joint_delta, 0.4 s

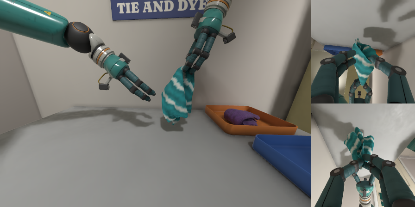R joints 111 54 -70 84 -67 82 45, 540 -58 217, -6 37 -93, -99 -17 -1, 0, tips 0 -7 145, 12 6 146, -12 5 147. L joints 100 72 -85 105 -49 35 41, 519 66 141, 11 -76 -65, 99 16 -2, 34, tips 0 26 145, 12 -25 146, -12 -25 147. Torso joints 427. Base. Head 6 17. Camera 195 9 206, 95 10 -29, 10 -99 0

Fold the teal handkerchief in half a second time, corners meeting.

R504464508445504558345500t500514492i500489495m500487494 L500500500500500500500501t500499500i500501500m500501500 B500500500
